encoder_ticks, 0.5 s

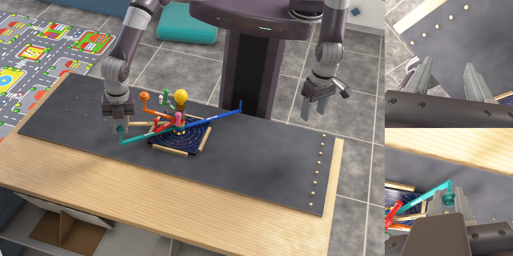R joints 8 75 4 51 0 51 -33, 599 -265 114, -1 0 -100, 41 -91 -1, 22. L joints 17 19 42 99 0 20 -148, 380 289 179, 0 0 -100, 76 -66 0, 54. Torso joints 744. Base. Camera 1635 268 1156, -72 -21 -67, -32 95 5
2141,2897,2096,2630,2050,2624,1678,22,2246,2263,2521,3177,2045,2275,362,54,744,0,0,2048

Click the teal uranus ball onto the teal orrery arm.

2141,2898,2098,2631,2051,2614,1677,0,2246,2263,2521,3177,2045,2275,362,54,744,0,0,2048
